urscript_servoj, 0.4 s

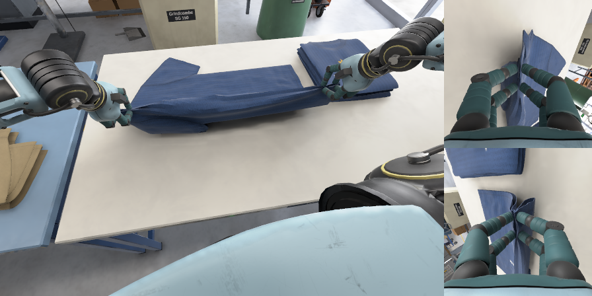R joints 35 124 -54 125 -91 37 32, 394 -502 150, 49 -13 -86, -84 21 -50, 2, tips 18 -13 129, 19 5 127, -19 7 128, -19 -11 130. L joints 102 36 -104 107 -110 65 63, 546 76 149, 49 -12 -86, 84 -22 50, 2, tips 19 11 129, 19 -7 128, -19 -7 129, -19 9 129. Torso joints 678. Base. Camera 115 -29 542, 47 -21 -86, -40 -92 0
servoj([0.6093, 2.1719, -0.9411, 2.1806, -1.5883, 0.6394, 0.5626]) # right
rq_move(251) # right
set_thumb([0.018, -0.013, 0.129]) # right
set_index([0.019, 0.005, 0.127]) # right
set_middle([-0.019, 0.007, 0.128]) # right
set_ring([-0.019, -0.011, 0.130]) # right
servoj([1.7727, 0.6336, -1.8151, 1.8717, -1.9257, 1.1283, 1.1012]) # left
rq_move(251) # left
set_thumb([0.019, 0.011, 0.129]) # left
set_index([0.019, -0.007, 0.128]) # left
set_middle([-0.019, -0.007, 0.129]) # left
set_ring([-0.019, 0.009, 0.129]) # left
set_torso([0.678])
set_base([0.000, 0.000, 0.0000])

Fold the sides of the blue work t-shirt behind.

servoj([0.6113, 2.2436, -1.0926, 2.2940, -1.7811, 0.4915, 0.7060]) # right
rq_move(255) # right
set_thumb([0.018, 0.012, 0.115]) # right
set_index([0.019, -0.026, 0.104]) # right
set_middle([-0.019, -0.025, 0.104]) # right
set_ring([-0.019, 0.025, 0.104]) # right
servoj([1.7285, 0.7104, -1.8629, 2.0314, -2.0777, 1.1080, 1.2288]) # left
rq_move(255) # left
set_thumb([0.019, -0.012, 0.115]) # left
set_index([0.019, 0.026, 0.104]) # left
set_middle([-0.019, 0.026, 0.104]) # left
set_ring([-0.019, -0.026, 0.103]) # left
